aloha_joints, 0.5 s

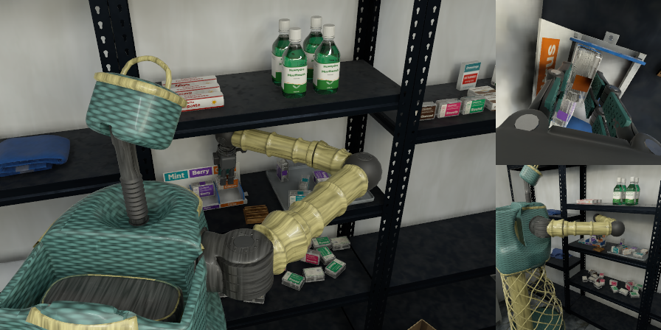R joints 89 38 91 108 -104 -78 141, 765 -49 86, 28 13 -95, -89 -33 -31, 32. Torso joints 736. Base. Camera -702 -350 1046, 85 12 -52, 13 -99 -3
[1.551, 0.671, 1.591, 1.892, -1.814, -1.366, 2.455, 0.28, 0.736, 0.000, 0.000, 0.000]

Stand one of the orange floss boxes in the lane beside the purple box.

[1.516, 0.666, 1.585, 1.883, -1.849, -1.348, 2.455, 0.25, 0.736, 0.000, 0.000, 0.000]
